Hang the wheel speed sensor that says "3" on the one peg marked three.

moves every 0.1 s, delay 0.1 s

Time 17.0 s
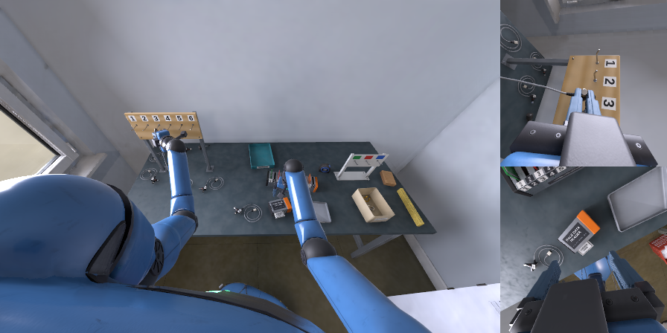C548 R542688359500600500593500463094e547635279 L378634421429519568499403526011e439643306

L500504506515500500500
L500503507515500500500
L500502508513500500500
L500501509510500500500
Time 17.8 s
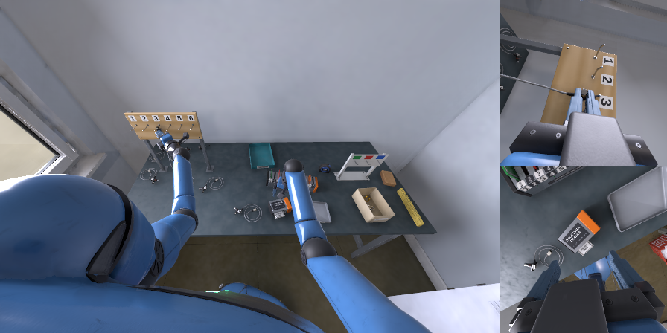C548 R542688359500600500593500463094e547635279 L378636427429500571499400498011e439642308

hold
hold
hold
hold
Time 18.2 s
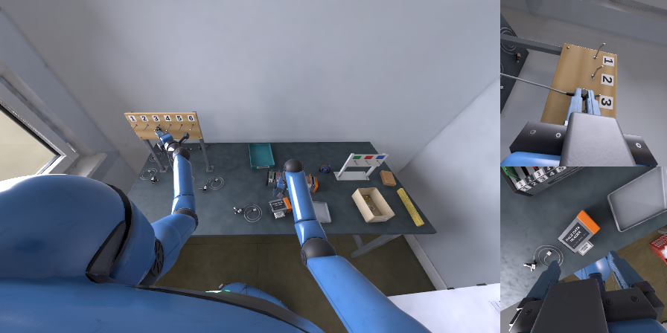C548 R542688359500600500593500463094e547635279 L378636427429500571499400499011e439642308

hold
hold
hold
hold
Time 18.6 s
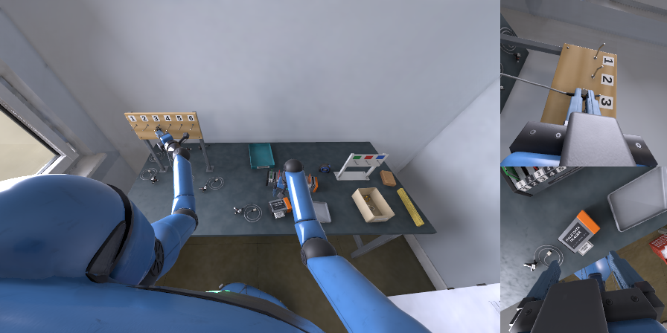C548 R542688359500600500593500463094e547635279 L378636427429500571499400499011e439642308

hold
hold
hold
hold
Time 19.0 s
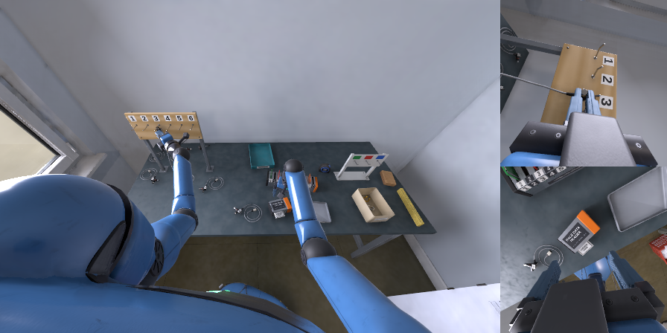C548 R542688359500600500593500463094e547635279 L378636427429500571499400499011e439642308

L500500500500500500510
L500500500500500500506
hold
hold
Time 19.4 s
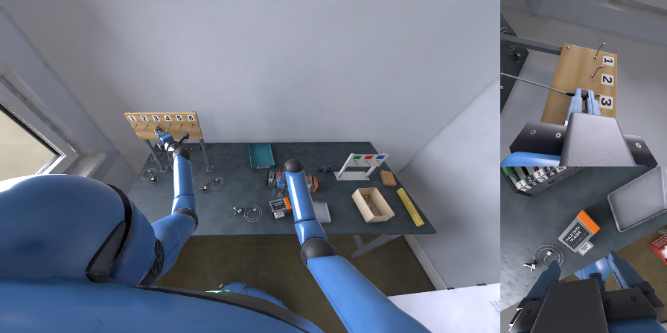C548 R542688359500600500593500463094e547635279 L378636427430500571499400498011e439642308

hold
hold
hold
hold
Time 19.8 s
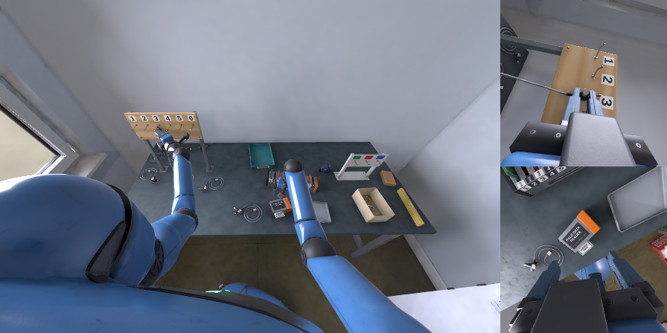C548 R542688359500600500593500463094e547635279 L378636427429500571499400499017e439642308

hold
L504499499
L508499499
L511500498
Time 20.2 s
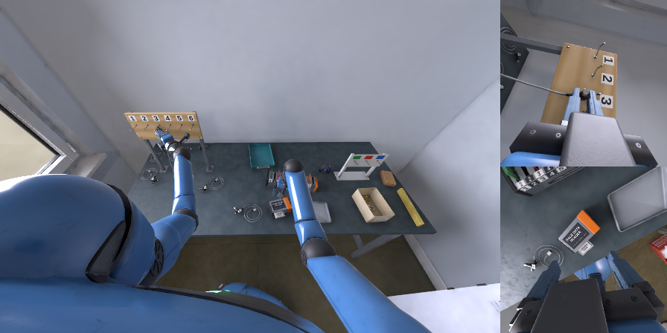C548 R542688359500600500593500463094e548635279 L380636427430500571499400499017e440643307

L513500495
L516501487
L519502479
L521504469
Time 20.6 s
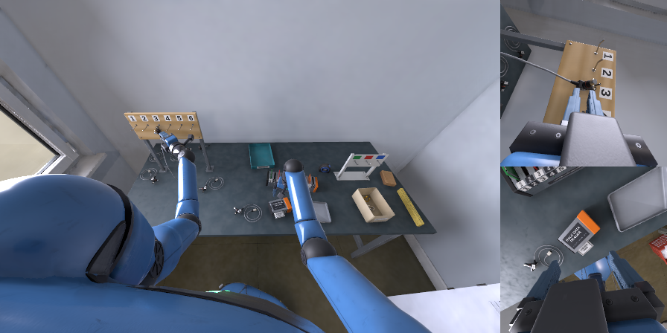C548 R542688359500600500593500463094e547635279 L387637421430500571499400499017e443646301

L523505462501499500528
L521505459
L518505462500500501540
L513503471500500501540
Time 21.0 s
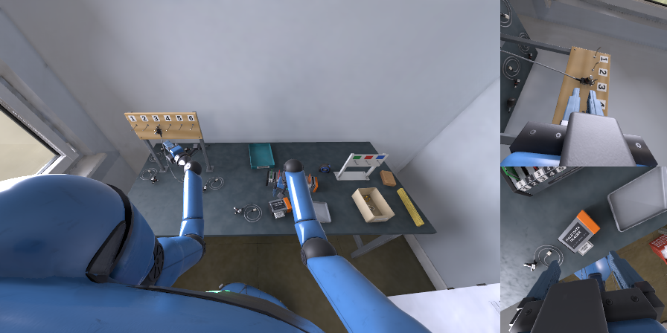C548 R542688359500600500593500463094e547635279 L396639404429500571499400499032e448653284

L507501481500500500528
L502501491
L500501498
hold
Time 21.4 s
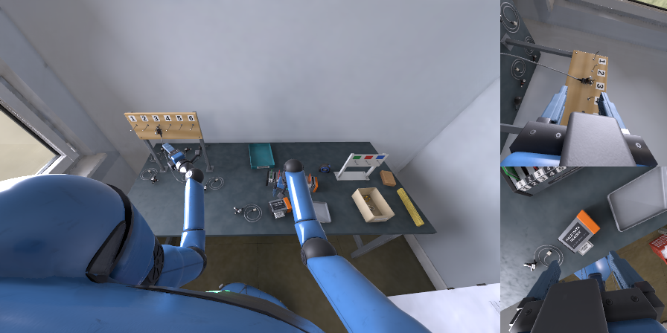C548 R542688359500600500593500463094e547635279 L398640399429500571499400499060e449655279

hold
hold
hold
hold
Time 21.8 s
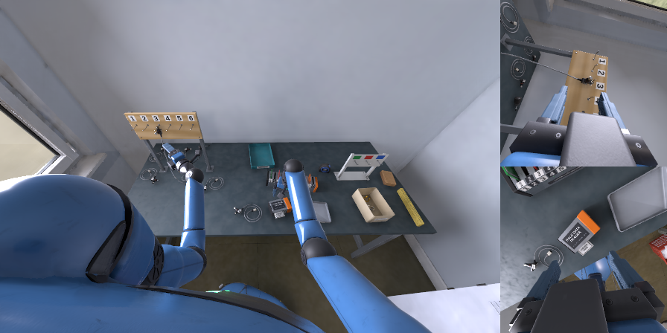C548 R542688359500600500593500463094e547635279 L398640399429500571499400499060e449655279

hold
hold
hold
hold
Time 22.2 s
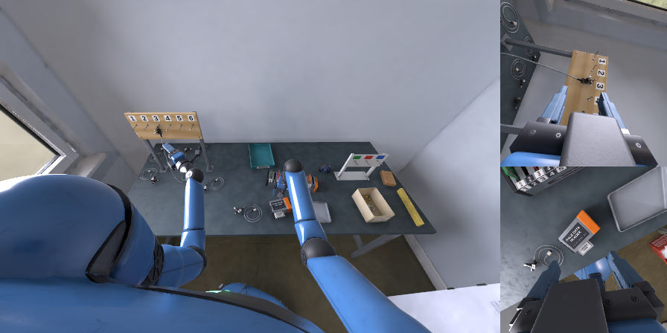C548 R542688359500600500593500463094e547635279 L398640399429500571499400499060e449655279

done
